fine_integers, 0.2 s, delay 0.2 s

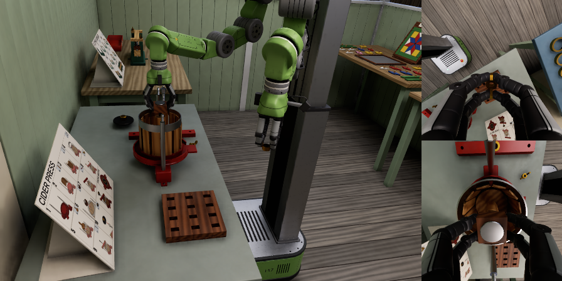R 522 66 262, 0 0 -100, -100 0 0, 44, tips 18 -29 146, 18 31 146, -18 31 146, -18 -30 146. L 258 534 344, 0 -1 -100, 53 85 -1, 0, tips 18 7 147, 18 -8 147, -18 -8 146, -18 7 146. Base. Camera 578 1257 765, -19 -85 -48, -98 19 6
52246,6578,26154,22209,-22135,3,4416,1841,-2944,14635,1842,3072,14609,-1842,3058,14610,-1842,-2957,14617,25821,53415,34397,8655,30187,-88,0,1830,656,14651,1842,-835,14685,-1842,-789,14571,-1842,724,14581,0,0,0

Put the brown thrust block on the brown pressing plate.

52275,6600,25814,22265,-22173,2,2928,1841,-1263,14176,1842,587,13865,-1842,571,13867,-1842,-479,13868,25843,53426,34417,8655,30182,-93,0,1829,-1095,13775,1842,1759,13196,-1842,1477,13361,-1842,-1424,13431,-9,9,2
